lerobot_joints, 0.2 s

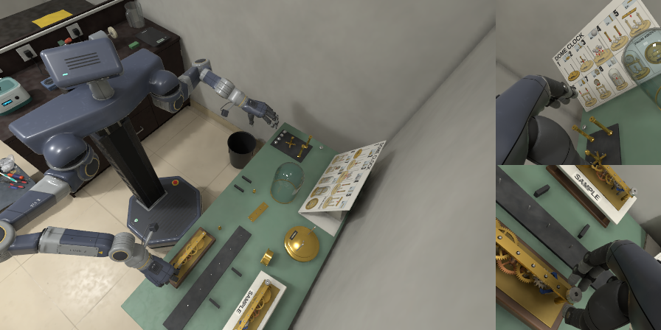R joints 65 101 -111 105 68 -37 46, 504 -274 92, -1 -1 -100, 99 15 -1, 24, tips 15 27 124, 24 66 125, 6 66 125, -10 40 65, -22 40 58. L joints 100 80 -71 125 52 -66 37, 439 418 257, 35 20 -91, -89 -21 -39, 96, tips 15 12 123, 21 -106 124, 4 -106 125, -13 -107 122, -28 -104 102. Torso joints 535. Base. Camera 780 -259 1108, -27 46 -85, 81 59 7
{"right_j1.pos": 65.4, "right_j2.pos": 101.0, "right_j3.pos": -111.1, "right_j4.pos": 105.3, "right_j5.pos": 67.6, "right_j6.pos": -37.4, "right_j7.pos": 46.2, "right_grip.pos": 25, "right_thumb_x.pos": 14.9, "right_thumb_y.pos": 27.3, "right_thumb_z.pos": 124.3, "right_index_x.pos": 24.0, "right_index_y.pos": 66.0, "right_index_z.pos": 125.1, "right_middle_x.pos": 6.1, "right_middle_y.pos": 66.1, "right_middle_z.pos": 125.4, "right_ring_x.pos": -9.9, "right_ring_y.pos": 40.4, "right_ring_z.pos": 64.9, "right_little_x.pos": -21.7, "right_little_y.pos": 39.7, "right_little_z.pos": 57.7, "left_j1.pos": 100.1, "left_j2.pos": 79.8, "left_j3.pos": -71.1, "left_j4.pos": 124.9, "left_j5.pos": 51.6, "left_j6.pos": -65.6, "left_j7.pos": 37.4, "left_grip.pos": 100, "left_thumb_x.pos": 15.0, "left_thumb_y.pos": 12.0, "left_thumb_z.pos": 123.1, "left_index_x.pos": 21.1, "left_index_y.pos": -105.7, "left_index_z.pos": 124.2, "left_middle_x.pos": 4.0, "left_middle_y.pos": -106.2, "left_middle_z.pos": 125.3, "left_ring_x.pos": -12.5, "left_ring_y.pos": -106.9, "left_ring_z.pos": 121.5, "left_little_x.pos": -28.1, "left_little_y.pos": -104.4, "left_little_z.pos": 102.2, "t1.pos": 534.9, "forward.pos": 0.0, "left.pos": 0.0, "turn_left.pos": 0.0}

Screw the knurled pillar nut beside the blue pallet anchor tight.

{"right_j1.pos": 68.1, "right_j2.pos": 98.3, "right_j3.pos": -109.0, "right_j4.pos": 100.7, "right_j5.pos": 86.4, "right_j6.pos": -33.6, "right_j7.pos": 13.8, "right_grip.pos": 25, "right_thumb_x.pos": 15.0, "right_thumb_y.pos": 27.0, "right_thumb_z.pos": 124.8, "right_index_x.pos": 24.0, "right_index_y.pos": 66.0, "right_index_z.pos": 125.1, "right_middle_x.pos": 6.1, "right_middle_y.pos": 66.0, "right_middle_z.pos": 125.4, "right_ring_x.pos": -9.9, "right_ring_y.pos": 40.3, "right_ring_z.pos": 66.1, "right_little_x.pos": -21.8, "right_little_y.pos": 39.5, "right_little_z.pos": 59.0, "left_j1.pos": 100.1, "left_j2.pos": 79.8, "left_j3.pos": -71.0, "left_j4.pos": 125.0, "left_j5.pos": 51.6, "left_j6.pos": -65.6, "left_j7.pos": 37.4, "left_grip.pos": 100, "left_thumb_x.pos": 15.0, "left_thumb_y.pos": 11.9, "left_thumb_z.pos": 123.1, "left_index_x.pos": 21.1, "left_index_y.pos": -105.6, "left_index_z.pos": 124.2, "left_middle_x.pos": 4.0, "left_middle_y.pos": -106.2, "left_middle_z.pos": 125.3, "left_ring_x.pos": -12.6, "left_ring_y.pos": -106.9, "left_ring_z.pos": 121.5, "left_little_x.pos": -28.1, "left_little_y.pos": -104.4, "left_little_z.pos": 102.2, "t1.pos": 535.0, "forward.pos": -0.1, "left.pos": 0.1, "turn_left.pos": 0.0}
